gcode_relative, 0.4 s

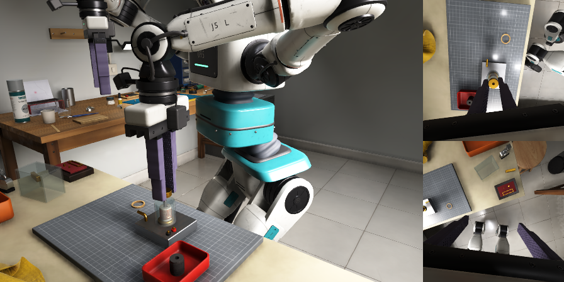R 441 20 249, 0 0 -100, 0 -100 0, 128. L 387 374 100, 0 0 -100, -76 -65 0, 25. Base. Camera 527 885 364, -40 -86 -31, -91 42 -1

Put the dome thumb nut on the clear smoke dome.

T2 G91 G1 X-0.1 Y0.0 Z-5.2 A0.0 B0.0 C0.0 S0.0
